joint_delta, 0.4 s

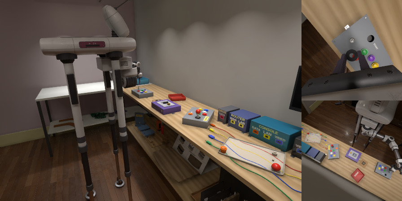R joints -99 89 80 76 98 94 -43, 537 562 129, 5 12 -99, 92 -39 0, 34. Torso joints 590. Base. Camera -169 -1183 525, 42 85 -31, 89 -45 -3

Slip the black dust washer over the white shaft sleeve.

R559494514386514471555492 B500500500
